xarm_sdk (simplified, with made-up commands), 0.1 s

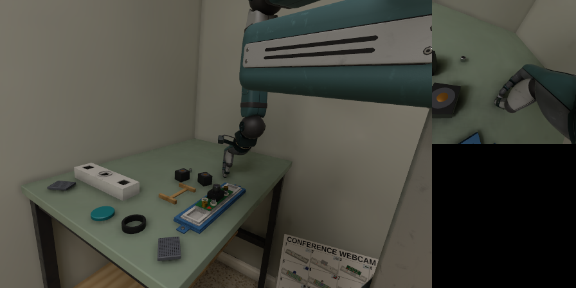R 499 -86 814, 6 16 -99, 89 -46 -2, 4, tips 16 33 124, 16 60 124, 7 44 66. Base. Camera -107 387 1133, 79 -55 -26, -55 -83 8
arm.set_servo_cartesian([499.5, -85.9, 813.7, -179.1, -9.8, 62.7])
arm.set_gripper_position(37)
arm.move_thumb(16.1, 32.9, 123.5)
arm.move_index(15.9, 60.2, 124.3)
arm.move_middle(6.8, 44.0, 66.1)
base.move(0.0, 0.0, 0.0)

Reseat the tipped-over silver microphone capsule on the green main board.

arm.set_servo_cartesian([496.9, -86.0, 812.5, -179.5, -9.9, 62.7])
arm.set_gripper_position(82)
arm.move_thumb(15.3, 29.9, 124.2)
arm.move_index(14.8, 63.8, 125.2)
arm.move_middle(6.8, 43.7, 70.5)
